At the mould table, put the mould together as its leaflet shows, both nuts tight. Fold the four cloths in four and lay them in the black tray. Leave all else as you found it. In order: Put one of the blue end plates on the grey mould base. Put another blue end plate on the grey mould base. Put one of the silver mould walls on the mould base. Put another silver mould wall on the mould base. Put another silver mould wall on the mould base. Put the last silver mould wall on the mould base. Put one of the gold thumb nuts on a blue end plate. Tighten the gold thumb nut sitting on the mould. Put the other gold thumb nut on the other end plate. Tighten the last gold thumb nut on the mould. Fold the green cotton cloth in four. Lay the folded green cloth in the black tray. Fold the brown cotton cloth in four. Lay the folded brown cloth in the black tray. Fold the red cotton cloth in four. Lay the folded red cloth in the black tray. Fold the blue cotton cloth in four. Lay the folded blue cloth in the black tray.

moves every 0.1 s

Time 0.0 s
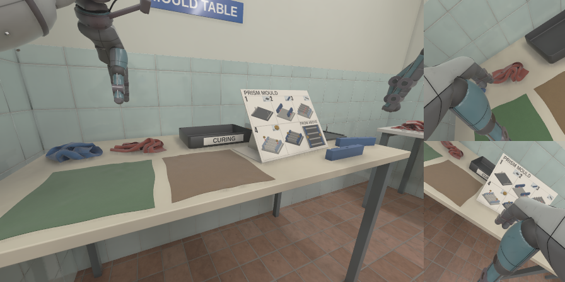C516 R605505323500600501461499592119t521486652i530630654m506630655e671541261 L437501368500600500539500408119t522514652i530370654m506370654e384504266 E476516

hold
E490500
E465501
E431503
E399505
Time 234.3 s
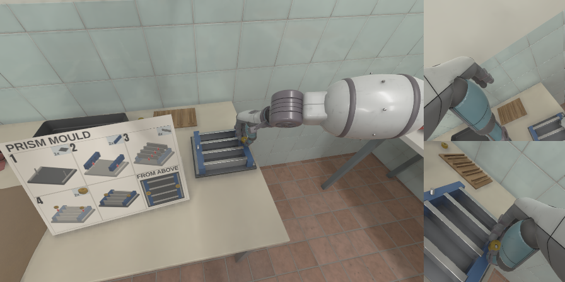C549 R532624361500600500459500591018t520537653i530575654m505576654e649541297 L491495363500600501519501402119t522514652i530370654m506370654e403503308 E489549

R499500499500505500500
R499500499500511500500t506525492m501490496
R499501500500517499500
R499501500500521499500
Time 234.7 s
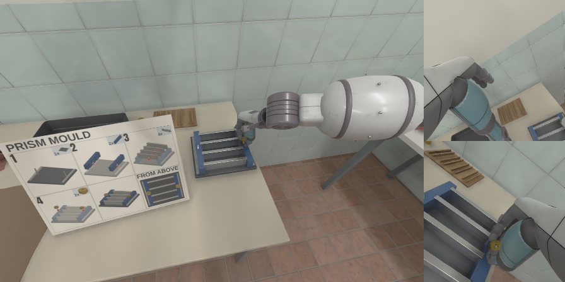C549 R532624361499600500475500597018t520537653i530575654m505576654e647542299 L491495363500600501519501402119t522514652i530370654m506370654e403503309 E489549

R499501500500525499500
R499501500500529499500e479504523
R499501500500531498500
R500501501500533498500
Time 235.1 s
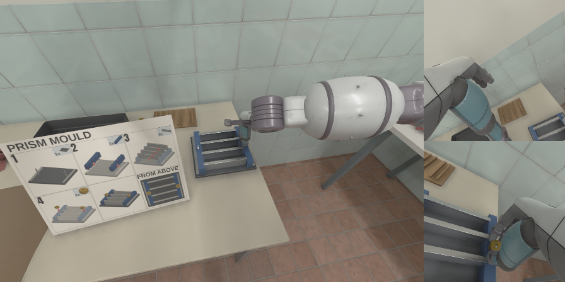C549 R531625361499600500514500599018t519537653i530575654m505576655e640544307 L491496364500600501519501402119t522514652i530370654m506370654e403503309 E489549

R500501500500531498500e471507527
R500500500500529498500
R500500500500525498500t509525492i499486495
R501500500500521499500
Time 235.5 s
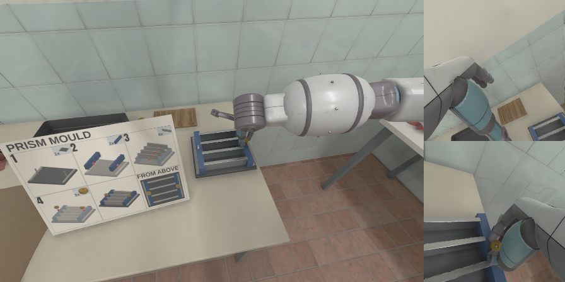C549 R532625361499600501550500587018t518537652i530575654m505577655e631547315 L491496364500600501519501402119t522514652i530370654m506370654e404503308 E489549

R500500500499517499500e483503513
R500500500499514499500
hold
R500500499500504499500
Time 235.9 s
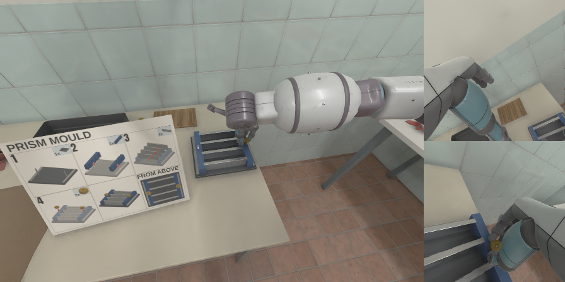C549 R532625362499600500562500579019t518537653i530575654m505577655e627548319 L491496364500600501519501402119t522514652i530370654m506370654e404503309 E489549

Rt511525492m501488495
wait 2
Rt506513497i499493498m500494498
Rt499500500i500499500m500499500
Rt500499500i500501500m500501500
hold
Rt501500500i500501500m500501500
Rt501499500i500501500
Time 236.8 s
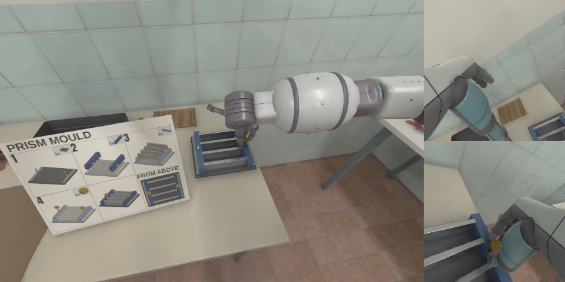C549 R531625362500600500563500578023t517535653i531577654m505579655e626548320 L491496364500600501519501402119t522514652i530370654m506370654e403503309 E489549

Rt501495500i499505500m500505500
Rt503493500i499509500m500508499
Rt503496500i499509500
Rt502499500i499508500m500503499
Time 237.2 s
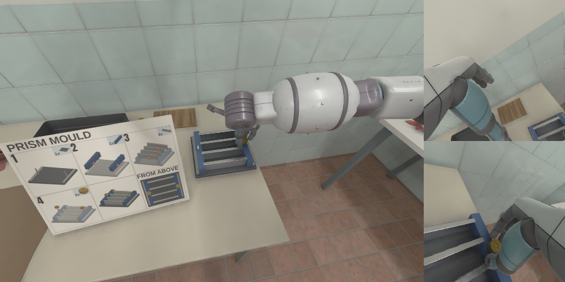C549 R531625361500600500563500578036t520529653i530585654m505587654e626548320 L491496364500600501519501402119t522514652i530370654m506370654e403503309 E489549

Rt501501500i499505500m500499500
Ri499502500
Ri500498500
Ri501497500
Ri501497500
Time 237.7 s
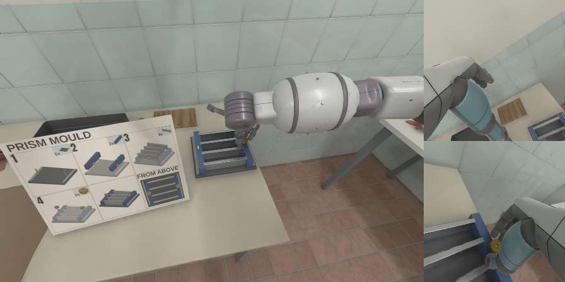C549 R531625361500600500563500578036t520530653i529587654m505585654e626548320 L491496364500600501519501402119t522514652i530370654m506370654e403503309 E489549

R500500500500498500500
R500500500500492500500
R500500500500486500500
R499500499500479500500t501501500i500498500e518493487
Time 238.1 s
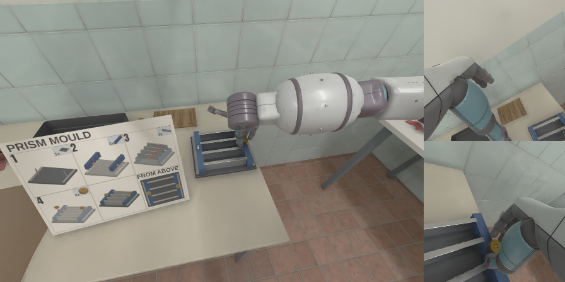C549 R532625362500600500555500583036t521530653i529588655m505585654e628548318 L491496364500600501519501402119t522514652i530370654m506370654e403503309 E489549

R499500499500474501500t501501501
R498501498500468501500i501495500
R497501498500464502500i502493500e530493472
R495502498500459502500i502491499
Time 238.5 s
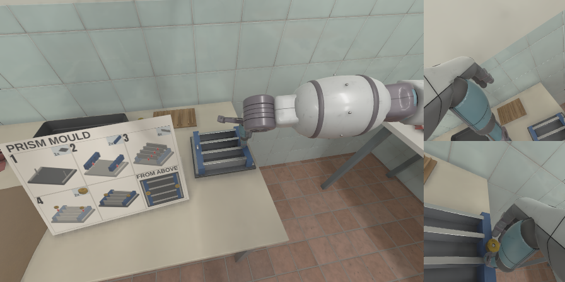C549 R533625362502600500519500598036t523532654i526591656m505585654e637545310 L491496364500600501519501402119t522514652i530370654m506370654e403503309 E489549

R492502498500456502500t498499500i504489498
R490502496499453503500t498499500i505488498e528492469
R488502494499452504500t497498500i508487498e523489473
R485502493499453504500t497498500i509486498m501500500
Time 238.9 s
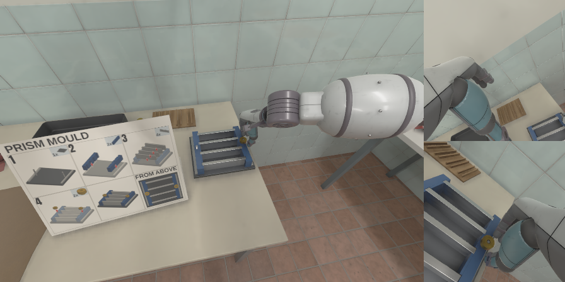C549 R535625363503600500465501594036t522531654i522590655m505585654e647541297 L491496364499600501519501402119t522514652i530370654m506370654e402503308 E489549

R481502489498456504500t499499500i510486498
R478501486498458504500i510486497
R485501490499462502500t501500500i506494499e498487502
R498501498499467501500i501501500e498485503
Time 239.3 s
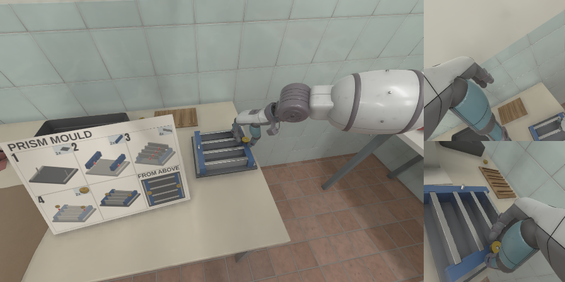C549 R532625360502600501422501563030t520530654i532576652m506584654e652538295 L491496364500600501519501402119t522514652i530370654m506370654e404503309 E489549

R503501501499470502500i499507502
R505502501498471502500i498508502
R502501501499472501500
R499501499499473500500
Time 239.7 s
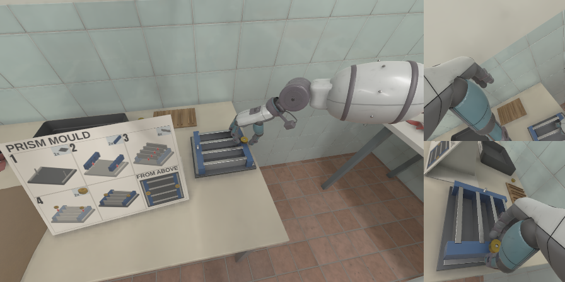C549 R532625360500600501404500527034t521530653i531584655m506585654e648536297 L491496363500600501519501402119t522514652i530370654m506370654e403503308 E489549

R498500499499476500500i499501500
R500500500499481500500m500501501
R501501500499486500500e492501509
hold
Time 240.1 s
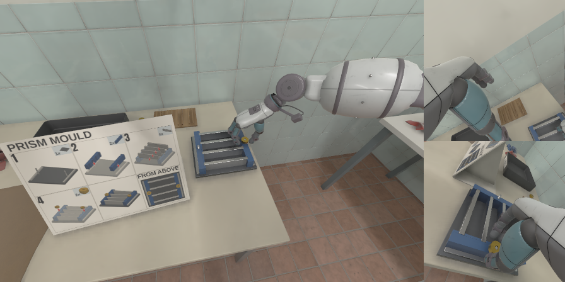C549 R532625360500600501400500500035t521530653i530585655m506585655e647538300 L491496364500600501519501402119t522514652i530370654m506370654e404503309 E489549

hold
R500500500499500500500
R500499500
hold
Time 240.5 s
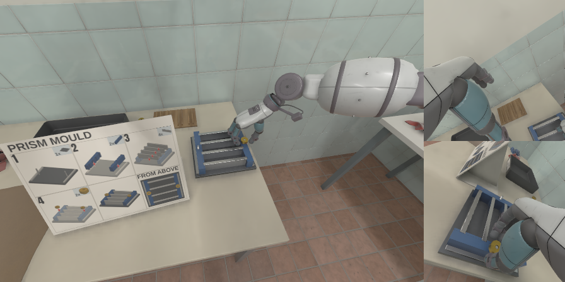C549 R532625360500600500400500498035t521530653i530585655m506586655e646538301 L491496364500600501519501402119t522514652i530370654m506370654e403504309 E489549

hold
hold
hold
R500501500
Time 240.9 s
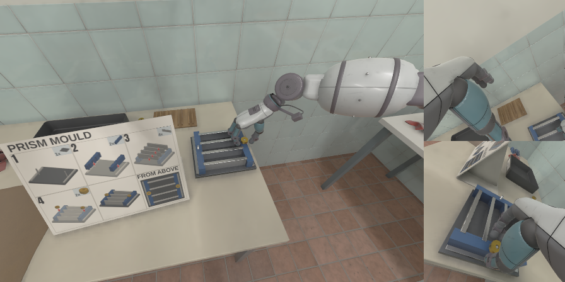C549 R532625360500600500400500498035t521530653i530585655m506586655e646538301 L491496364500600501519501402119t522514652i530370654m506370654e403504309 E489549

hold
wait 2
Rt500504500i500497500m500496500
Rt500506500i500494500m500494500
Rt500506500m500494500
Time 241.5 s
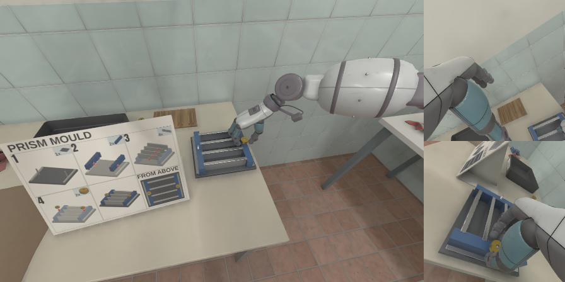C549 R532626360500600500400500498029t521533653i530583655m506582655e646538301 L491496364500600501519501402119t522514652i530370654m506370654e403504309 E489549

Rt500505500i500494500m500494500
Rt500500499i500494500m500494500
Ri500494500m500498499
Ri500494500
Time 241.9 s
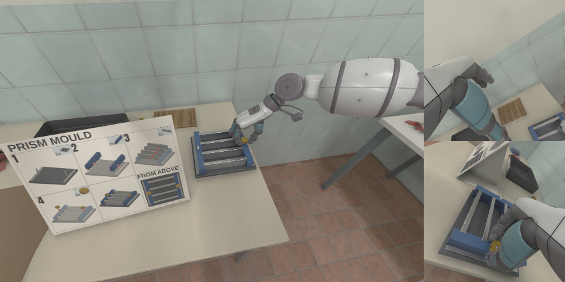C549 R532625360500600500400500498023t521534653i530576655m506579656e646538301 L491496364500600501519501402119t522514652i530370654m506370654e403504309 E489549

Rt500505499i500498499m500496498
R501500501t501515497i500493497m500493498
Rt502523494i500487495m500490497
Rt502528491i500483493m500487495
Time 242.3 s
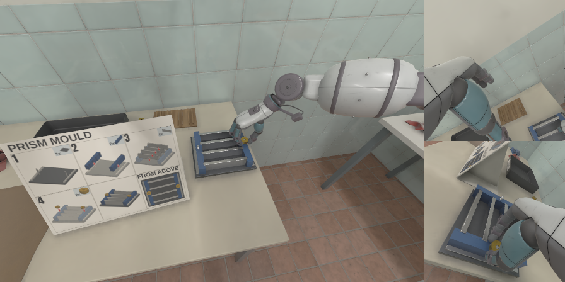C549 R532626360500600500400500497019t522537653i530573654m506579656e646538301 L491496364500600501519501402119t522514652i530370654m506370654e403504309 E489549

Rt502526492i499484494
Rm501486495
Ri499487495m501485494
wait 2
R500500502500502499500
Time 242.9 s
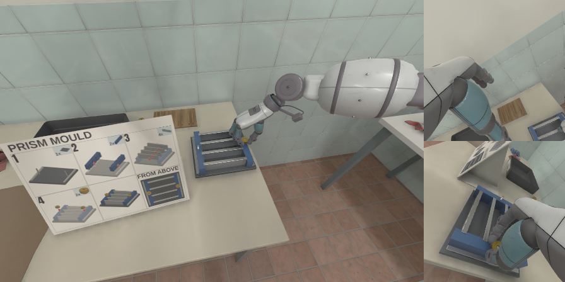C549 R532626360499600500400499497016t522538653i531570653m505579656e646538301 L491496364500600501519501402119t522514652i530370654m506370654e403504309 E489549

R500500502500505499500
R500500502500507500500t502525491i499490496
R500500502500509500500
R500500503501511499500
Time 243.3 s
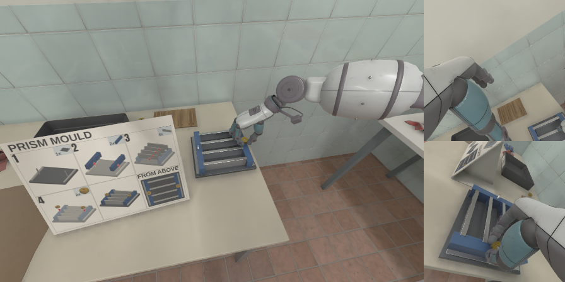C549 R532626359499600499400499506015t522538653i530568653m505580656e647538300 L491496364500600501519501402119t522514652i530370654m506370654e403504309 E489549

R500501503501512499500
R500501504500513499500
R501501504500513499500i499493498m501483493
R501501505500512499500
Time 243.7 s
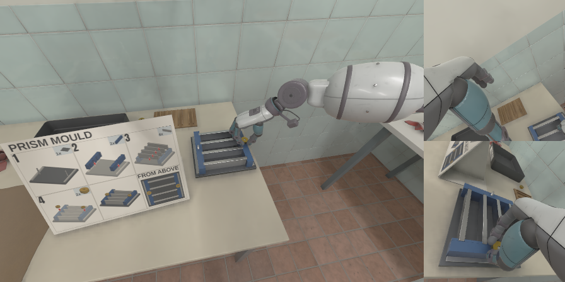C549 R532625359499600500402499522015t520538652i530566652m507582656e649537298 L491496364500600501519501402119t522514652i530370654m506370654e403504309 E489549

R501501505500510500500i499496498m500481492e502493498
R501501505500508500500e501494499
R501501505500507499500
R501501506500506498500
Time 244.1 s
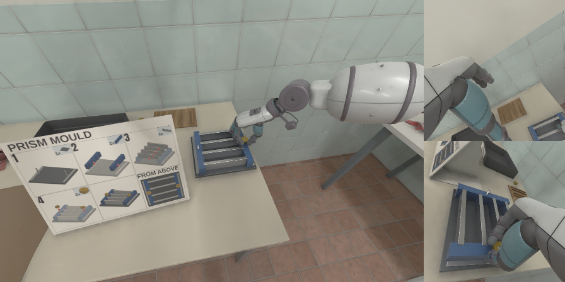C549 R532625359499600500404499530016t518537652i529565652m507582657e650536297 L491496364500600501519501402119t522514652i530370654m506370654e403503309 E489549

Rt507525492i500497499m499482493
R502501506
hold
Rt506525492i500493497m499483494
R502501506501503499500
R502501506501505499500
